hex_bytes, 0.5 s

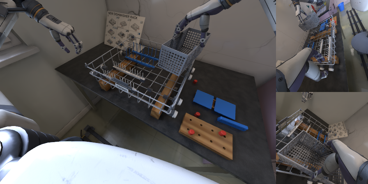R 214 185 428, 1 100 0, -74 1 67, 96, tips 14 -16 121, 21 108 123, 4 106 126, -13 106 121, -28 104 102. L -321 241 450, 0 100 0, -100 0 3, 35, tips 15 -22 124, 24 -72 125, 6 -72 125, -10 -40 66, -22 -39 60. Base. Camera 508, 0 79 62, 100 0 0

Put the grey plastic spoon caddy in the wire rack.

961969BA98187EA64C09280F7F280C800800800800800800800800800800800800800800800800800800A07800800800800800800800800800800800800800800800800800800
